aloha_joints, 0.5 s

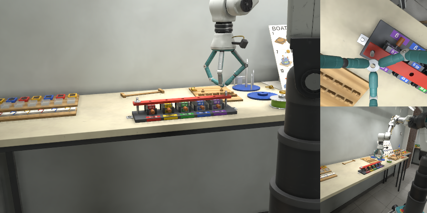R joints 8 104 -51 142 62 -54 20, 273 -418 64, 0 0 -100, 82 57 0, 17, tips 0 -15 167, 14 7 167, -13 7 167. Torso joints 419. Base. Camera 25 737 342, 37 -89 -27, -92 -38 -3
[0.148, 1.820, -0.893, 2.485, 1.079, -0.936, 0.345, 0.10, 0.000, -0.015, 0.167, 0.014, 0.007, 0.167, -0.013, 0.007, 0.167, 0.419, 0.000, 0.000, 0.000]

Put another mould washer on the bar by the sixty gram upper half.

[0.127, 1.833, -0.919, 2.503, 1.037, -0.911, 0.274, 0.01, 0.000, -0.011, 0.165, 0.009, 0.005, 0.165, -0.008, 0.005, 0.165, 0.419, 0.000, 0.000, 0.000]
